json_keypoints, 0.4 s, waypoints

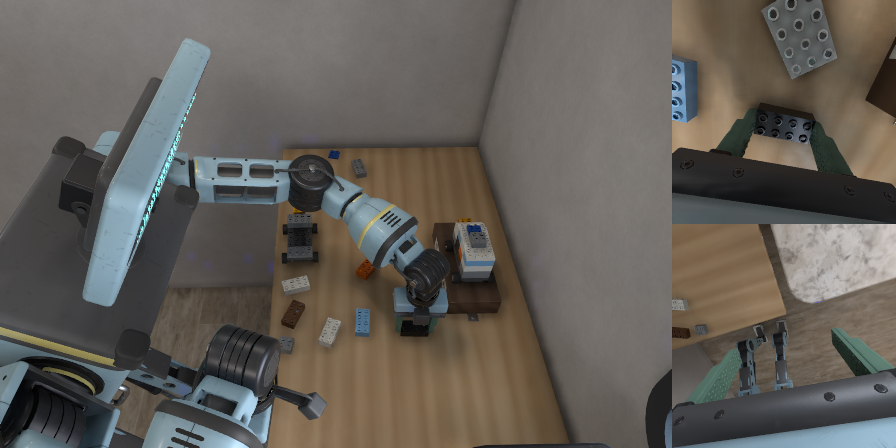R 377 -211 295, 0 0 -100, 0 -100 0, 110. L 645 143 19, -1 -1 -100, 100 4 -1, 63. Base. Camera 502 -498 1066, -4 67 -74, 100 6 0
{"right": {"points": [377.0, -210.9, 414.6, 377.1, -145.9, 294.6, 377.1, -275.9, 294.6]}, "left": {"points": [645.7, 143.4, 138.9, 686.2, 144.6, 18.7, 603.8, 140.9, 19.2]}, "base": [0.0, 0.0, 0.000]}

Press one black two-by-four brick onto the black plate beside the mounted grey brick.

{"right": {"points": [377.1, -210.8, 414.6, 377.2, -145.8, 294.6, 377.1, -275.8, 294.5]}, "left": {"points": [631.9, 155.6, 166.9, 667.4, 156.9, 46.7, 595.0, 153.0, 47.1]}}
